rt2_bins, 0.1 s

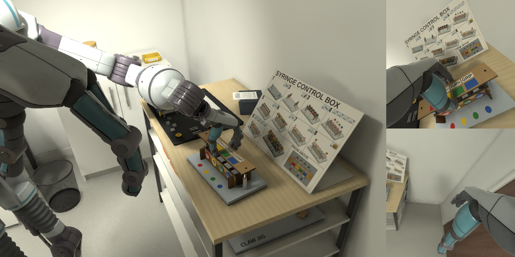R 591 -364 534, 0 0 -100, 100 0 0, 119, tips 21 -14 152, 30 130 154, 6 130 155. L 716 233 114, 0 1 -100, -79 -62 0, 52, tips 21 -22 153, 33 -94 154, 9 -94 154. Base. Camera 770 -581 729, -16 82 -54, 99 15 -7

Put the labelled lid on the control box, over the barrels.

0 128 128 128 128 128 128 0 128 128 128 128 128 128 128 128 128 128 128 127 128 128 128 176 128 128 128 128 128 128 128 128 128 128 128 128
